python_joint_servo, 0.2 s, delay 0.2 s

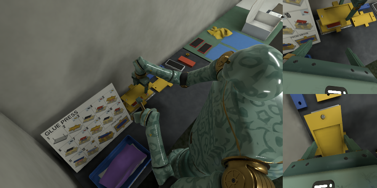R joints 31 21 -8 94 137 157 63, 475 -315 108, 0 0 -100, -86 51 0, 85. L joints 35 4 -49 111 64 -104 33, 414 -88 182, 28 -55 -78, -89 -46 1, 110. Torso joints 382. Base. Camera 315 383 992, 13 -59 -80, -98 -21 0
right.servo_j([0.545, 0.368, -0.144, 1.635, 2.393, 2.746, 1.093])
right.gripper.move(0.085)
left.servo_j([0.618, 0.078, -0.854, 1.930, 1.121, -1.815, 0.577])
left.gripper.move(0.110)
torso.move(0.382)
base.move(0.000, 0.000, 0.000)

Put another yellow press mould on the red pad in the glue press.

right.servo_j([0.509, 0.305, -0.090, 1.597, 2.403, 2.625, 1.125])
right.gripper.move(0.066)
